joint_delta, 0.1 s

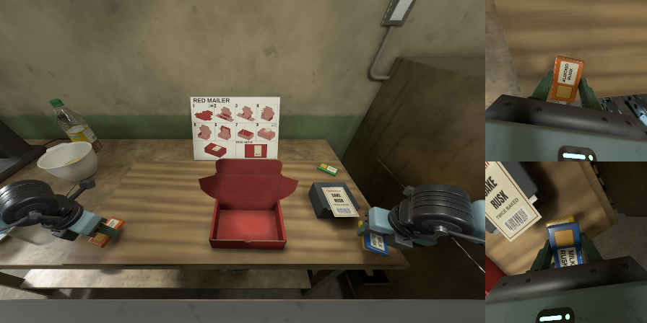R joints 116 84 -120 138 -113 76 -100, 323 -367 968, 20 -8 -98, -38 -93 0, 51. L joints 75 89 -80 125 -105 66 -158, 350 413 946, 19 -6 -98, -30 -95 0, 49. Torso joints 496. Base. Head 0 42. Camera 126 0 1428, 74 0 -67, 0 -100 0

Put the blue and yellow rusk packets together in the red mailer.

R515436538523552533535495 L516486521523508540540495 B500500500
